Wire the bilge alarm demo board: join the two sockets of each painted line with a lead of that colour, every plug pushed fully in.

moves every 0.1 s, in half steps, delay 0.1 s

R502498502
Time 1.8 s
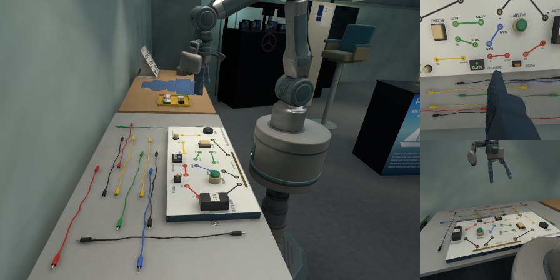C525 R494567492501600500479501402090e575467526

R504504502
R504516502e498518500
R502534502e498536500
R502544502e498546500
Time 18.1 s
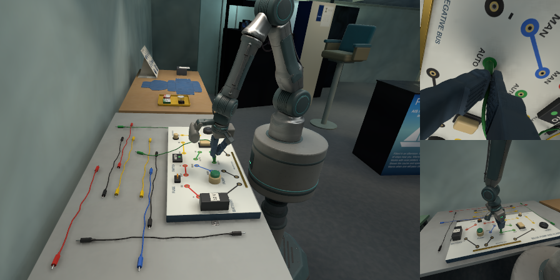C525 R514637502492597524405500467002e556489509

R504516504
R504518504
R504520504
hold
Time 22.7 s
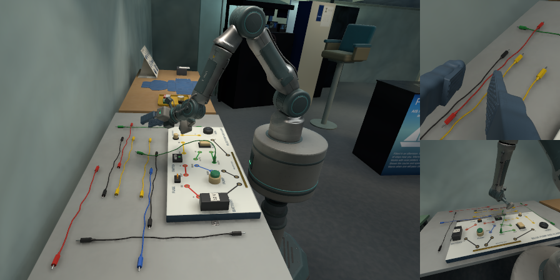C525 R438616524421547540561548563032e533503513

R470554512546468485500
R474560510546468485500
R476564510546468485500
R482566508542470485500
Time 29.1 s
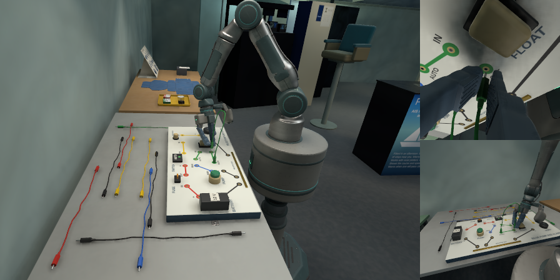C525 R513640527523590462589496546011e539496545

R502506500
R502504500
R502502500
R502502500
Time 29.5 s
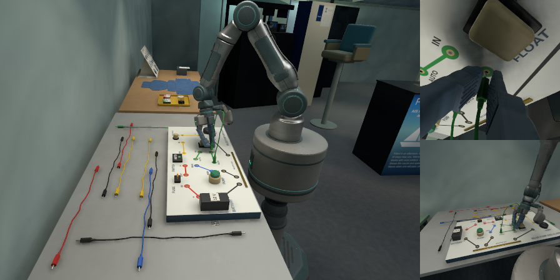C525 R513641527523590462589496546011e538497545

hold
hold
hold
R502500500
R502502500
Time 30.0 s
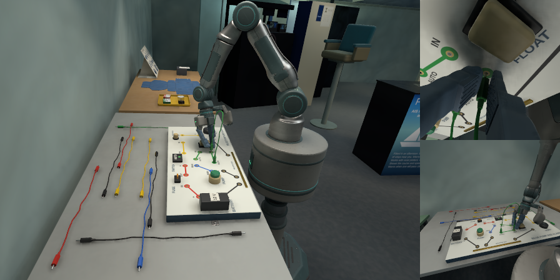C525 R513642527523590462589496546011e537497545

R502506500
R502510500
hold
R502502500500500500507
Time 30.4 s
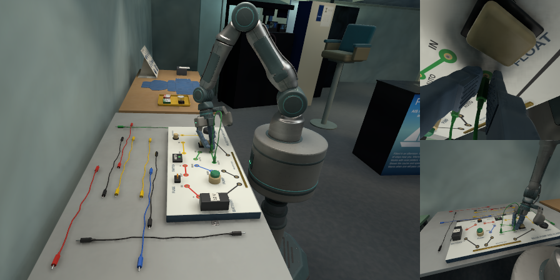C525 R513643527523590462589496546011e536498545

hold
hold
hold
R504494498502500502500
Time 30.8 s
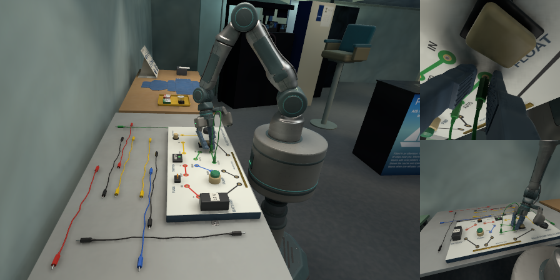C525 R513644527523590462589496545018e536498545

R508478494508500506500
R510462490514500510500
R510458490518500514500
R506464490516500514500
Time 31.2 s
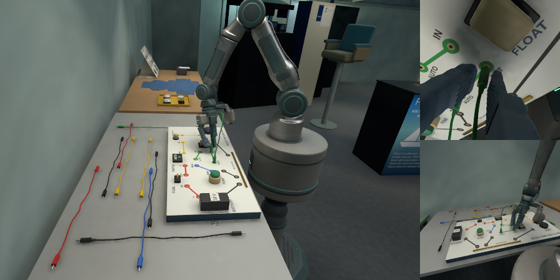C525 R514639526518593469589498545018e542494542

R500480494512500510500
R494496496508500504500
R494502498504500502500
hold
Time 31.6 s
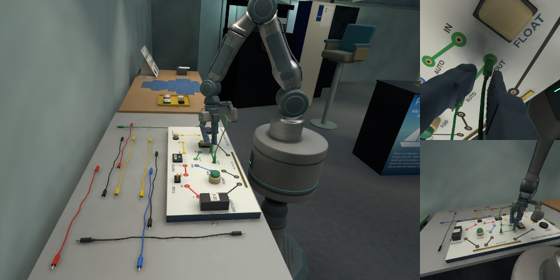C525 R513636524513596477589499545018e550489537

hold
R502498500500500500482
hold
hold
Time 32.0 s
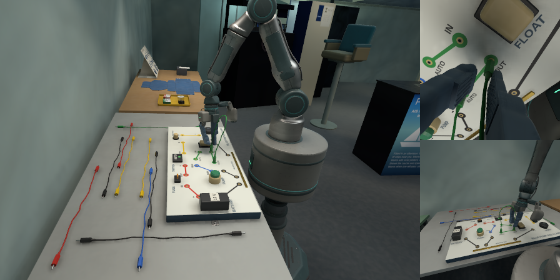C525 R513636524512597477589499545018e550489537

hold
hold
hold
hold
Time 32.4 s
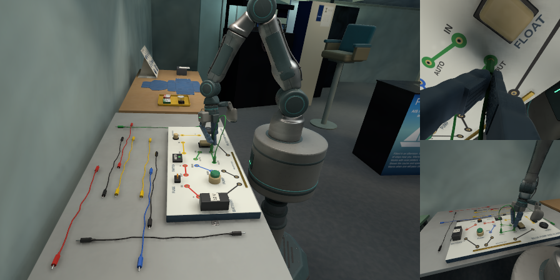C525 R514636524513597477589499545002e549489537

R502504500
R502512500
R500516500
R500518500
R502518498
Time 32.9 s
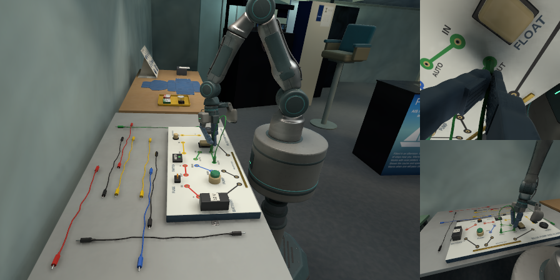C525 R514637524513597477589499545002e548490537

R502516498
R502520498
R502522498
hold
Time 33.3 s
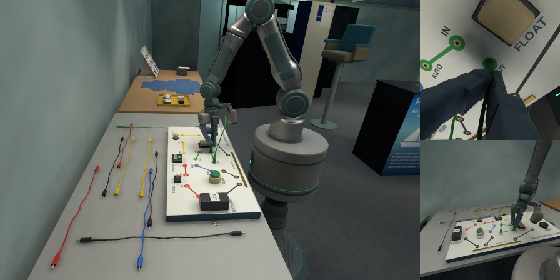C525 R514638524512597477589499545002e547490537

hold
R502512500
R502502502500500500518
R502500502
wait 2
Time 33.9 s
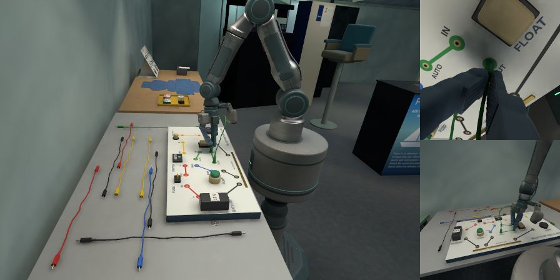C525 R514638525513597477589499545012e547490537

R502496502
R496474512502500502500
R490446526506500504500
R484418540514500506500
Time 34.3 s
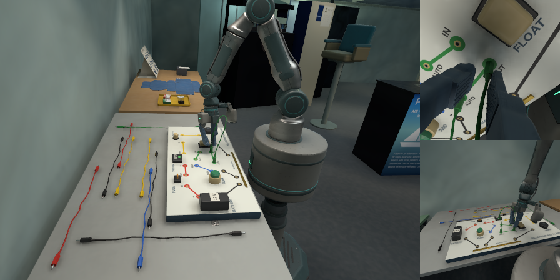C525 R513636526512597478589499545020e549489538

R479400548520500510535
R475392552522500512500
R473390554522502512500
R467392550518506512500
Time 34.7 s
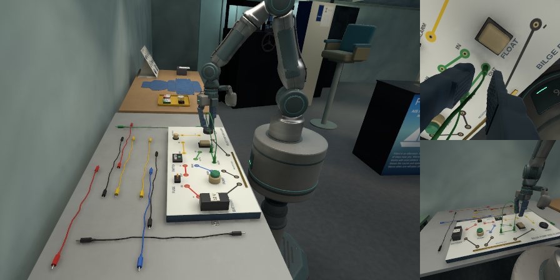C525 R508616535505599489589500545028e568481537

R462398538512514516500
R452422509502526514500
R446450477494536508477
R439480447486546500500
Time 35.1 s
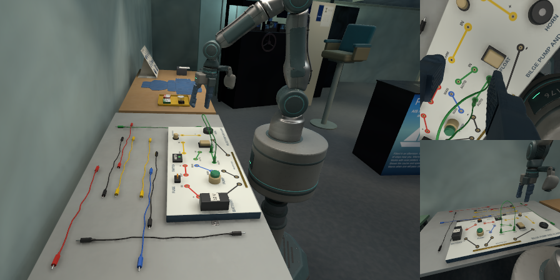C525 R500596542495600498593506535055e582478537

R437500429480552494500
R443514423478554488500
R447516425480554486500
R451516427480554484500
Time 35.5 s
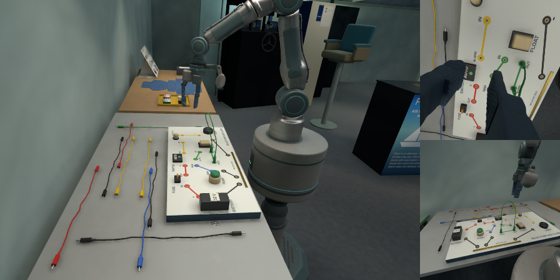C525 R486595529496599488600503498032e570481536

R453516429480554484500
R455516433480554482500
R457516435480552480500
R457514437482552478500
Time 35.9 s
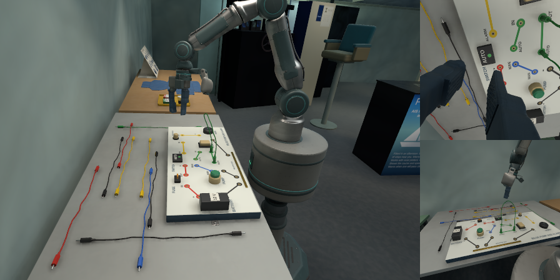C525 R475599515502597476591488460032e556486533

R457514439482552478500
R459514440482552478500
R459512440484552476500
R459512442484552472500
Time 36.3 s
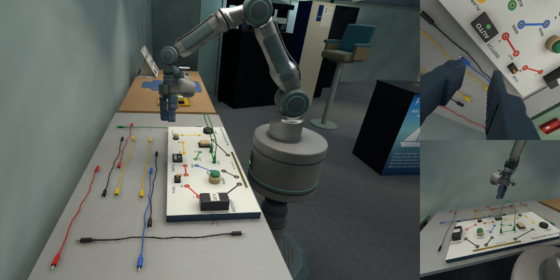C525 R466602501506593463565468431032e543492531

R459512442484550472500
R459512442484550472500
R459512440484548470500
R457512439484548468500
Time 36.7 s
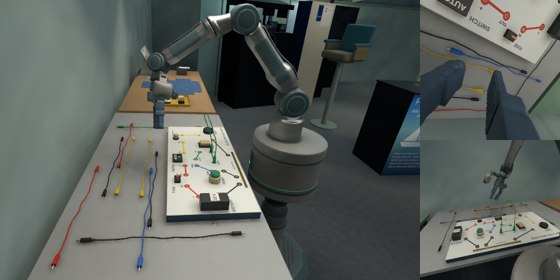C525 R456605489510587451527450418032e532501529

R455510439484546466500
R457508439484546466500
R457510439482544464500
R453510435482542464500
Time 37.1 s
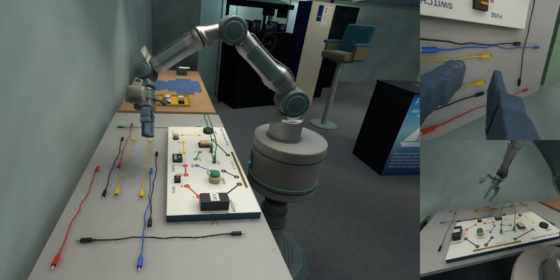C525 R446608475512578439484441421032e522511526

R451512433482542462500
R451518433484540460500
R453528437483538458500
R457544441483536456500
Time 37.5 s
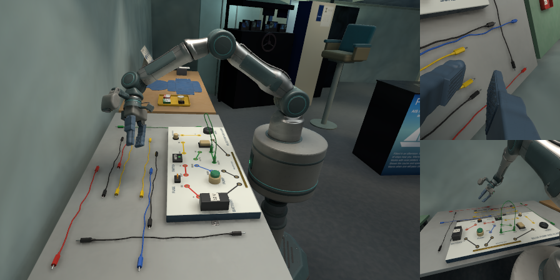C525 R435612461512567427445443439032e512525522

R463556448485534454500
R469570458487532452500
R476580468487530452500
R482586476487528454500
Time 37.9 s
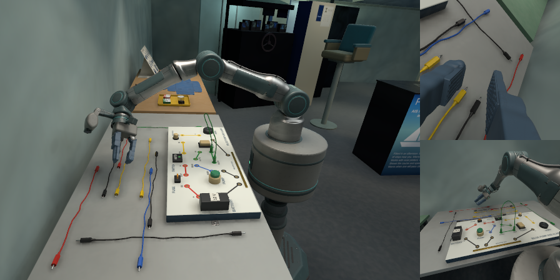C525 R426624449514554417415463461032e502547518

R488582482488524462500
R492570490492514476500
R496552496496506490500
R500528500
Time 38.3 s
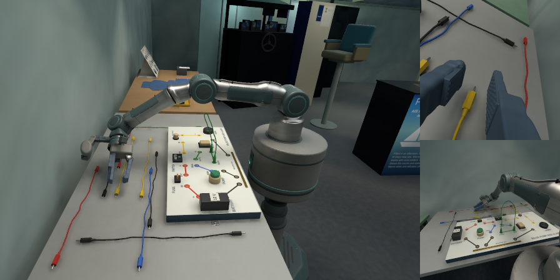C525 R423642445515544411403487478032e497569517

hold
hold
hold
hold
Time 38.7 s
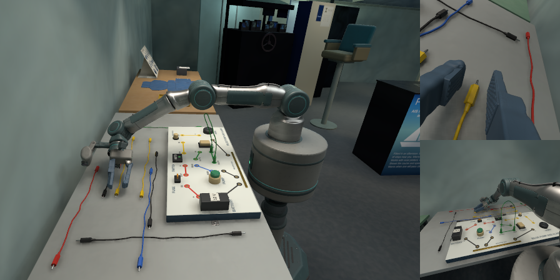C525 R423645445514543411403488479032e497573517

R508506500498500502489
R512514500
R512516500
R506512502
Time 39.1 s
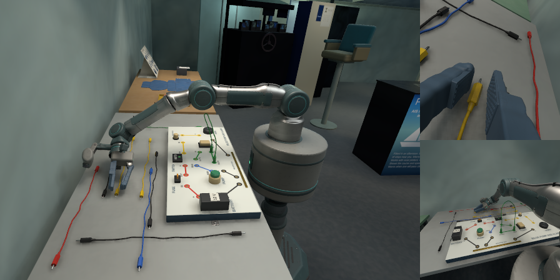C525 R424648444514542411403487479021e497574517

R504508502
R502504502
R502502502
R504502502
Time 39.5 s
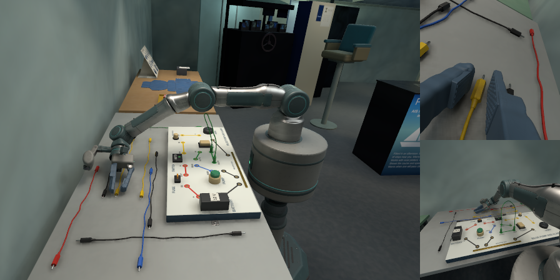C525 R424650444514543411403487479021e497576517

R504502502
R504500502500500500492
R504504502
R504506502
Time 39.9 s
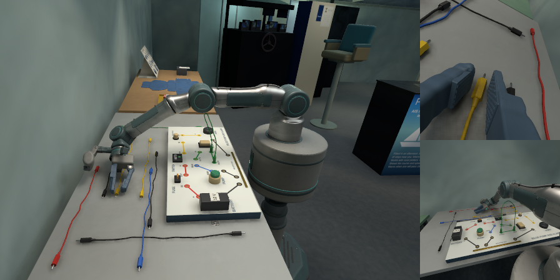C525 R424651445514542411403487479021e497577517

hold
R502502500500500502496
R502502500500500502495
R502502500500500500496
